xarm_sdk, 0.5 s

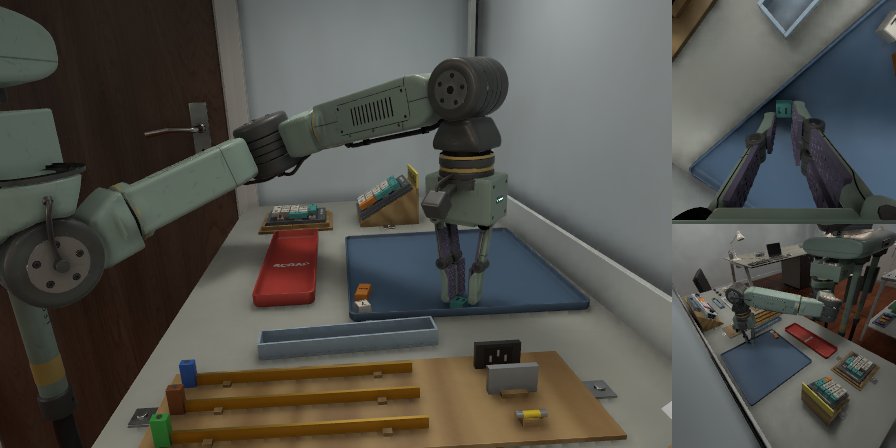R 751 -34 27, 0 0 -100, -70 71 0, 16. Base. Camera 561 -579 288, 5 96 -29, 100 -7 -6
arm.set_servo_cartesian([750.6, -34.3, 27.1, -179.8, 0.1, -135.4])
arm.set_gripper_position(116)
base.move(0.0, 0.0, 0.0)

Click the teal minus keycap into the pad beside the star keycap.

arm.set_servo_cartesian([750.1, -32.2, 43.9, -179.9, 0.1, -134.4])
arm.set_gripper_position(0)
base.move(0.1, 0.1, 0.0)
